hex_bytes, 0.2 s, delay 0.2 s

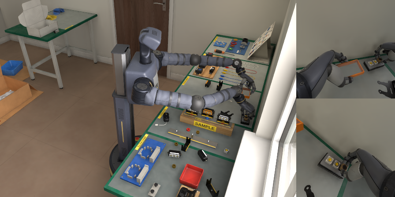R 650 1158 1390, 0 100 0, 94 0 -34, 17, tips 16 32 124, 23 66 124, 6 64 125, -10 40 61, -21 39 55. L 700 1097 1597, -19 82 -54, -94 0 34, 49, tips 15 -13 124, 24 -77 125, 7 -77 125, -10 -43 55, -22 -42 50. Base. Camera 1208, -1 58 81, 100 1 0

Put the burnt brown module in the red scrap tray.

7977D45C97FB801770F988008008008008008008008008008008008007FD8067F3800800800800800800A7780A7877B37F783F7EB7FE8407E7800800800800800800800800800
